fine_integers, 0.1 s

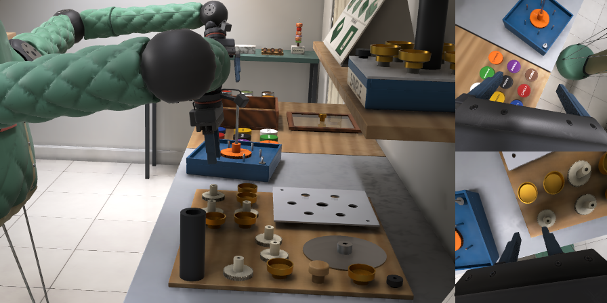R 601 91 101, 13 0 -99, -9 -100 -1, 44. L 571 605 201, 12 -47 -87, -97 -25 0, 110. Base. Camera 712 -1442 547, -5 96 -27, 100 6 3
60148,9087,10139,-31280,1491,-2026,4386,57119,60515,20093,21977,-16975,5698,11000,0,0,0

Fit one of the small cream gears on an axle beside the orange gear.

60357,5423,8421,-31378,335,-467,4386,57119,60484,20085,21975,-16976,5686,11000,-15,12,0
